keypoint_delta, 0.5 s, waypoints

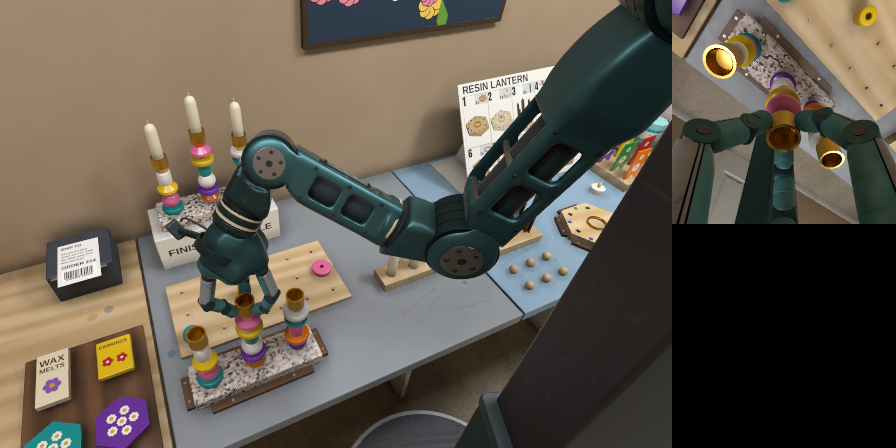R -123 534 397, 2 100 0, 78 -1 62, 24, tips 0 -21 152, 17 10 152, -18 11 153. Base. Camera 730, 2 68 73, 100 -3 0

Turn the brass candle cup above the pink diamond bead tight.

R500499499504500523493500477t500512495i486492493m516490492 B500500500
